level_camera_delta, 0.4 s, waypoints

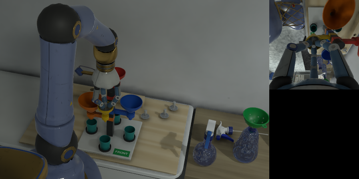R -52 902 1064, 1 100 1, 68 -1 74, 10, tips 0 -15 146, 11 6 147, -11 6 147. Base. Camera 1140, 3 62 78, 100 -5 0

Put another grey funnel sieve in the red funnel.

R504482503500500500512t500496500i505503500m494503500 B500500500
